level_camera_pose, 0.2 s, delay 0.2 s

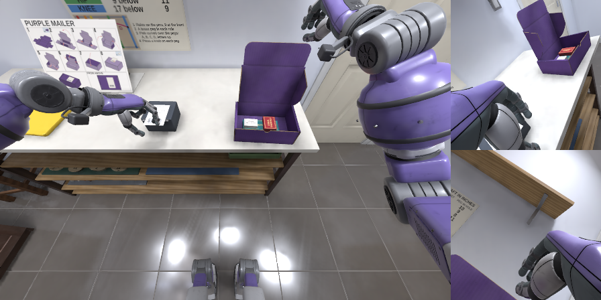R 213 150 474, -9 67 74, -9 -75 66, 10, tips 15 34 125, 21 59 125, 4 59 125, -13 60 122. L -246 356 329, 14 99 2, -59 10 -80, 40, tips 15 -19 125, 24 -74 126, 6 -74 125, -10 -40 66. Base. Head 0 56. Camera 491, 0 83 56, 100 0 0
R553537368491567574491425566010t500500500i500500500m500500500r500500500 L439589332514599502441510420040t500500500i500500500m500500500r500500500 B500500500 E500500

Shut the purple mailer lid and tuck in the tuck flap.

R541540389491554583494416554009 L466591343542590508421541454029t500494500i500506500m500506500r500499500
